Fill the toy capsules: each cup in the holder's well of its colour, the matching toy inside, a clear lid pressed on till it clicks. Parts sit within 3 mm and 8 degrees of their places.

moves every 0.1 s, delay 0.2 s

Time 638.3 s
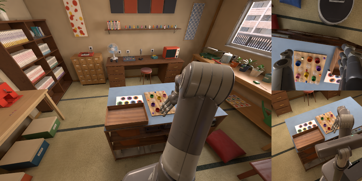C538 R575651387500600500403500475152t500408676i530590678m500590678r470590678e544534307

hold
B500500498
B500500492
B500500484
B500500476
R501500500 B500500469
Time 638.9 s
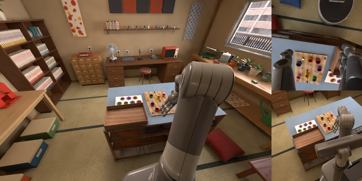C538 R575651387500600500403500475152t500408676i530590678m500590678r470590678e543533307

B500500461
R501500499 B500500454
B500500448
B500500442
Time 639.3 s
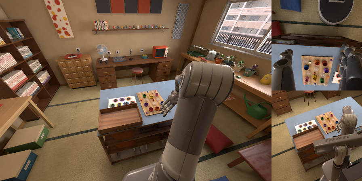C538 R575651387500600500403500475152t500408676i530590678m500590678r470590678e543534307

B500500437
R501500500 B500500432
B500500428
B500500424
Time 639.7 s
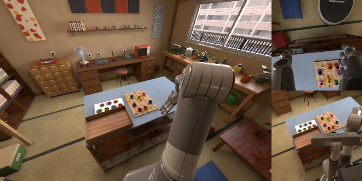C538 R575651387500600500403500475152t500408676i530590678m500590678r470590678e542533307

B500500421
B500500419
B500500419
B500500418
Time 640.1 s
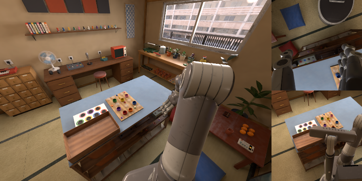C538 R575651387500600500403500475152t500408676i530590678m500590678r470590678e542534307

B500500418
B500500418
B500500421
B500500423
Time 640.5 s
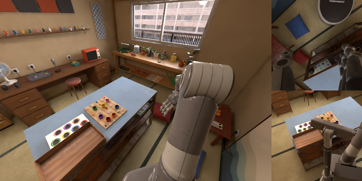C538 R575651387500600500403500475152t500408676i530590678m500590678r470590678e542534307

B500500426
B500500430
B500500435
B500500440
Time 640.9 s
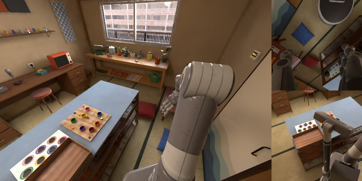C538 R575651387500600500403500475152t500408676i530590678m500590678r470590678e542534307

B500500446
B500500452
R499500500 B500500459
B500500466
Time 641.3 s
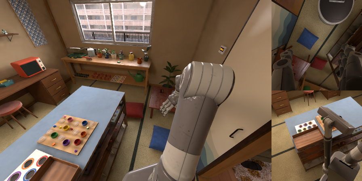C538 R575651387500600500403500475152t500408676i530590678m500590678r470590678e543534307

B500500474
B500500481
R499499500 B500500489
hold
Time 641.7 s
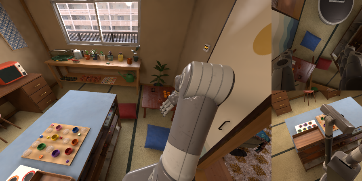C538 R575651387500600500403500475152t500408676i530590678m500590678r470590678e543534307

R499500501 B503500506
B508500517
B514500527
R498500501 B519501536
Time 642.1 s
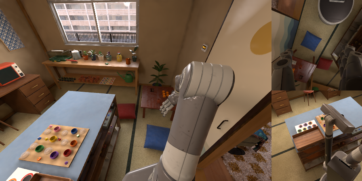C538 R575651387500600500403500475152t500408676i530590678m500590678r470590678e544534307

B523501545
B527501551
B531502558
B534502566
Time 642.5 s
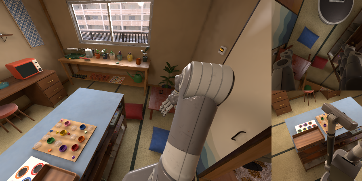C538 R575651387500600500403500475152t500408676i530590678m500590678r470590678e545533305

R498501501 B537502570
B539503574
B541503579
B542503578
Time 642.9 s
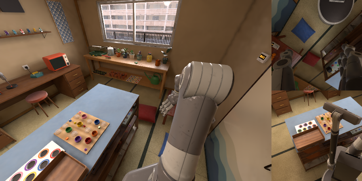C538 R574651387500600500403500475152t500408676i530590678m500590678r470590678e546534304

B542503579
B541503578
R499499499 B540503576
B538503572
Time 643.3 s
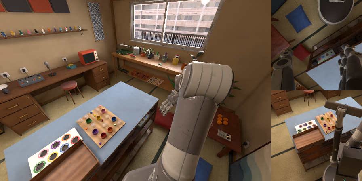C538 R574651387500600500403500475152t500408676i530590678m500590678r470590678e546534304

B536503568
B533502562
B529502555
R501500499 B525502548
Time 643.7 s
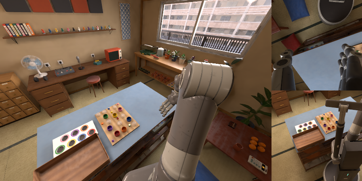C538 R574651387500600500403500475152t500408676i530590678m500590678r470590678e545534305

B521501539
R501500499 B516501529
B512501522
R501499499 B507501513
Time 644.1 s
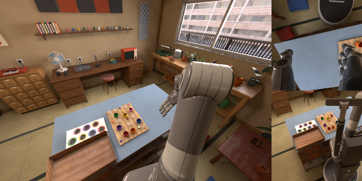C538 R575651387500600500403500475152t500408676i530590678m500590678r470590678e544534305

R501499500
hold
R501500499
hold
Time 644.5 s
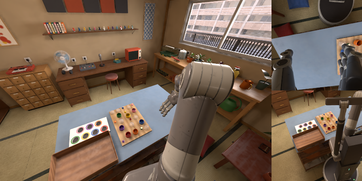C538 R575651387500600500403500475152t500408676i530590678m500590678r470590678e544534307

hold
hold
B500500500
Ri500505498r500505498
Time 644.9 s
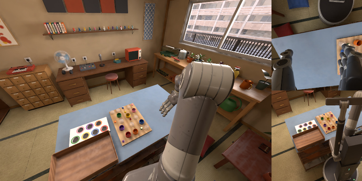C538 R575651387500600500403500475152t500408676i530590678m500590678r470590678e544534307

Ri500516492r500516492
Ri500522488r500522488
Ri500523486r500523486
Ri500516489r500516489
Ri500513490r500513490
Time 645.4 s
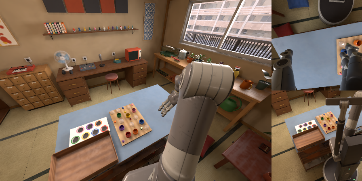C538 R575651387500600500403500475152t500408676i530604672m500590678r470604672e544534307

hold
hold
R496500499500499500500t500503500i500502498m500497500r500502498
R491500498500497500500t500512500m500489500
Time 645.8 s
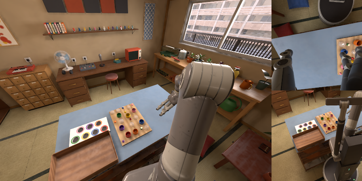C538 R575651387500600500403500475152t500407676i530622659m500590678r470622659e544534307

R481500495500495500500m500489500
R473501493500493500500t500510499m500489499
R463502491500490500500t500508499m500490499
R456503490500488501500t500507500m500489500
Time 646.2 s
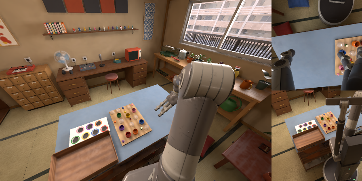C538 R570651386500600500404500471140t500417677i530624657m500580679r470624657e542533305

R452505489500487501500t500507500m500488500
R451508488499487500500t500507500m500488500
R451510488499487500500t500507500m500488500
R452511488500486501500t500508500m500488500
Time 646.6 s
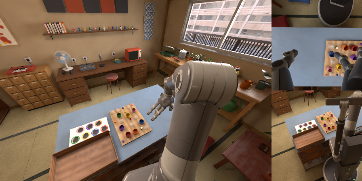C538 R552653381499600500411500455118t500425676i530624657m500567678r470624657e537530300

R453514488500486501500t500508500m500488500
R454516488499487501500t500509500m500488500
R454519490499487501500t500509500m500488500
R455523490500487501500t500510499m500489500
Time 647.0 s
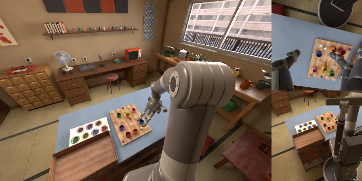C538 R531658376500600500422500437095t500433676i530624657m500552678r470624657e533529298

R458526491500487501500t500510500m500495500
R461529491500486501500t500510500m500496500
R466534492500487501500t500511500
R472536493500488501500t500512500
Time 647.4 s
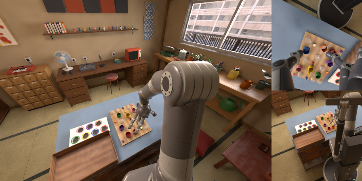C538 R512668372499600498436499423073t500444676i530624657m500540678r470624657e529531303

R481533494500490501500t500502500
R490527496500492501500t500506499i500498502m500487498r500498502
R496518498500494501500t500503500i500501500m500499500r500501500
R499510499t500505500
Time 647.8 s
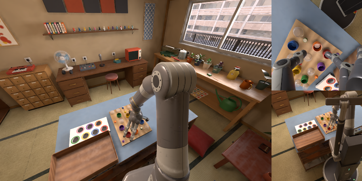C538 R499683368499600498452498412060t500455676i530624657m500538678r470624657e525536314

R499505499500499500500t500504500
R500503500500499500500
hold
hold
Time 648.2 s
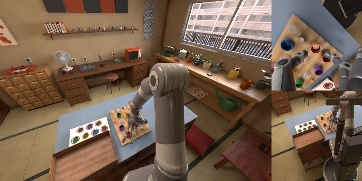C538 R498689368499600497457497410054t500459676i530625656m500536678r470625656e524539319

hold
hold
R500504500
R501510500
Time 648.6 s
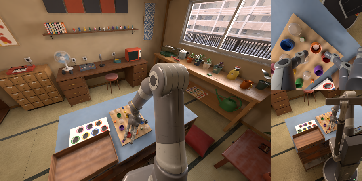C538 R498689368499600497457497410054t500460676i530625656m500537678r470625656e524539320

R501518501
R501522501
R501518500
R500511499
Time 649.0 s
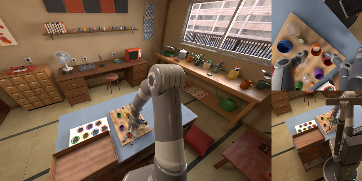C538 R498695368499600497457497410054t500460676i530625656m500537678r470625656e524541323

R500505499
hold
hold
Rt500504500m500496500
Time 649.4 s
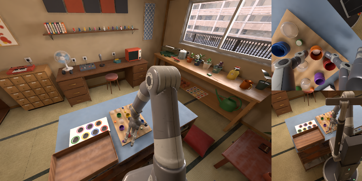C538 R498699368499600497457497410054t500460676i530625656m500537678r470625656e523544327

Rt500505500m500495500
Rt500505500m500495500
Rt500505500m500495500
Rt500505500m500495500
Rt500501500i500499501m500498500r500499501
Rt500503499i500496503m500493498r500496503
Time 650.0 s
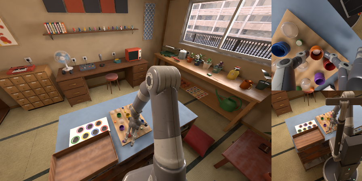C538 R498699368499600497457497410044t500465676i530625656m500532678r470625656e523544327

Rt500505498i500493506m500491497r500493506
Ri500493506r500493506
Rt500507499i500492506m500491498r500492506
Ri500492506r500492506
Ri500492506r500492506
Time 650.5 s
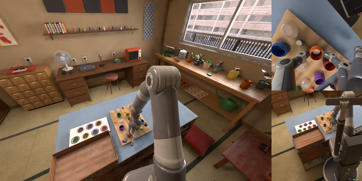C538 R498699368499600497457497410042t500465676i530618662m500531678r470618662e523544327

Ri500492505r500492505
R500499500i500492505r500492505
R500495500i500492505r500492505
R499489500i500492505r500492505
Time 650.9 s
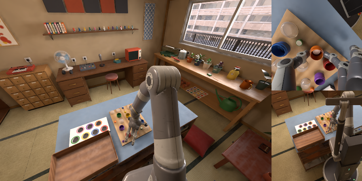C538 R498699368499600497457497410042t500466676i530608670m500531678r470608670e523544327

R491482502
R481478505
R466480508500501500500
R455485511
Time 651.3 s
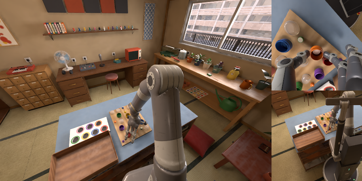C538 R495694369499600498457497410042t500466676i530600675m500531678r470600675e523542324

R448493512500501500500
R446498513500501500500
R446500513500502500500e471514511
R446500512e470515510
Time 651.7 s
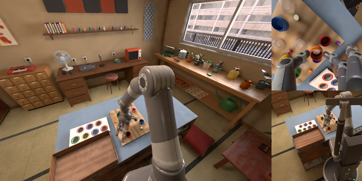C538 R476688373499600498456497410042t500466676i530599675m500531678r470599675e516543324

R447500512500501500500e472517510
R447500513500502501500e473518510
R447500513
R447500513501501500500
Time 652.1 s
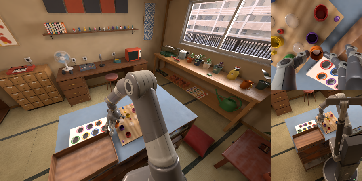C538 R452688379499600497454497411042t500466676i530599675m500531678r470599675e503550329

R446500513501501500500
R447500512501502501500
R448500512
R450501512500501501500
